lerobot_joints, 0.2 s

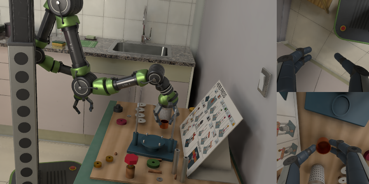R joints 31 10 104 15 -78 159, 517 -454 887, -1 1 -100, -99 15 1, 32, tips 0 -25 145, 12 24 147, -12 24 147. L joints 3 -29 100 0 -97 0, 232 228 641, 25 1 -97, -97 -5 -25, 59, tips 0 39 145, 12 -37 146, -12 -37 146. Torso joints 627. Base. Camera 5 -1633 1500, 28 89 -35, 96 -27 9
{"right_j1.pos": 31.2, "right_j2.pos": 10.2, "right_j3.pos": 104.0, "right_j4.pos": 14.6, "right_j5.pos": -77.6, "right_j6.pos": 159.0, "right_grip.pos": 25, "right_thumb_x.pos": 0.0, "right_thumb_y.pos": -24.7, "right_thumb_z.pos": 145.2, "right_index_x.pos": 11.5, "right_index_y.pos": 24.0, "right_index_z.pos": 146.6, "right_middle_x.pos": -11.5, "right_middle_y.pos": 24.0, "right_middle_z.pos": 146.6, "left_j1.pos": 2.6, "left_j2.pos": -28.6, "left_j3.pos": 99.6, "left_j4.pos": -0.1, "left_j5.pos": -96.7, "left_j6.pos": 0.1, "left_grip.pos": 47, "left_thumb_x.pos": 0.0, "left_thumb_y.pos": 39.2, "left_thumb_z.pos": 145.2, "left_index_x.pos": 11.5, "left_index_y.pos": -37.4, "left_index_z.pos": 146.5, "left_middle_x.pos": -11.5, "left_middle_y.pos": -37.4, "left_middle_z.pos": 146.5, "t1.pos": 627.0, "forward.pos": 0.0, "left.pos": 0.0, "turn_left.pos": 0.0}

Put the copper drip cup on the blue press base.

{"right_j1.pos": 37.4, "right_j2.pos": 9.2, "right_j3.pos": 106.8, "right_j4.pos": 12.8, "right_j5.pos": -78.9, "right_j6.pos": 161.2, "right_grip.pos": 14, "right_thumb_x.pos": 0.0, "right_thumb_y.pos": -14.9, "right_thumb_z.pos": 142.6, "right_index_x.pos": 11.5, "right_index_y.pos": 15.3, "right_index_z.pos": 144.6, "right_middle_x.pos": -11.5, "right_middle_y.pos": 15.3, "right_middle_z.pos": 144.6, "left_j1.pos": 2.6, "left_j2.pos": -28.6, "left_j3.pos": 99.5, "left_j4.pos": -0.1, "left_j5.pos": -96.7, "left_j6.pos": 0.1, "left_grip.pos": 47, "left_thumb_x.pos": 0.0, "left_thumb_y.pos": 39.4, "left_thumb_z.pos": 145.2, "left_index_x.pos": 11.5, "left_index_y.pos": -37.8, "left_index_z.pos": 146.5, "left_middle_x.pos": -11.5, "left_middle_y.pos": -37.8, "left_middle_z.pos": 146.5, "t1.pos": 627.1, "forward.pos": -0.1, "left.pos": -0.1, "turn_left.pos": 0.0}
